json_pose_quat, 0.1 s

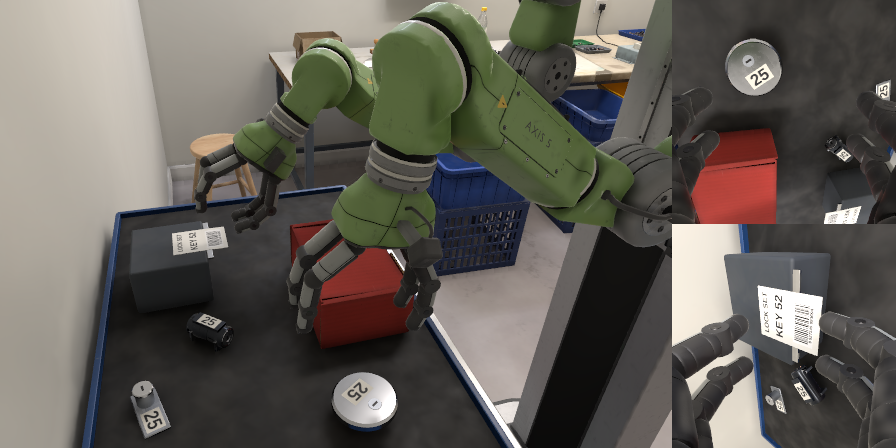R 645 -100 125, 65 2 -76, -76 -2 -65, 50, tips 19 -33 147, 18 33 147, -18 33 146, -18 -33 147. L 532 205 163, 21 0 -98, 98 -1 21, 103, tips 18 60 147, 18 -60 147, -18 -60 147, -18 60 147. Base. Camera 671 582 518, -24 -81 -53, -96 28 2
{"right": {"position": [0.645, -0.100, 0.125], "rotation": [0.247, -0.674, 0.654, -0.239], "gripper": 0.050, "thumb": [0.019, -0.033, 0.147], "index": [0.018, 0.033, 0.147], "middle": [-0.018, 0.033, 0.146], "ring": [-0.018, -0.033, 0.147]}, "left": {"position": [0.532, 0.205, 0.163], "rotation": [0.075, 0.705, 0.701, 0.074], "gripper": 0.103, "thumb": [0.018, 0.060, 0.147], "index": [0.018, -0.060, 0.147], "middle": [-0.018, -0.060, 0.147], "ring": [-0.018, 0.060, 0.147]}, "base": [0.000, 0.000, 0.000]}

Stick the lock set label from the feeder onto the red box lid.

{"right": {"position": [0.646, -0.100, 0.103], "rotation": [0.246, -0.672, 0.656, -0.238], "thumb": [0.019, -0.032, 0.147], "middle": [-0.018, 0.033, 0.147], "ring": [-0.018, -0.034, 0.147]}, "left": {"gripper": 0.104}}
